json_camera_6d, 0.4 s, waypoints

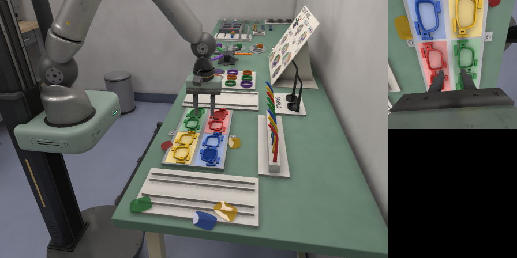R 36 -59 1017, 3 86 51, -99 -6 15, 42. Camera 522, -3 -86 -51
{"arm": {"position": [0.036, -0.059, 1.017], "rotation": [-0.159, 0.511, -0.845, -0.987, -0.057, 0.152], "gripper": 0.042}}

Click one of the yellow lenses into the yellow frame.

{"arm": {"position": [0.086, -0.019, 0.948], "rotation": [-0.185, 0.510, -0.840, -0.982, -0.067, 0.176], "gripper": 0.042}}
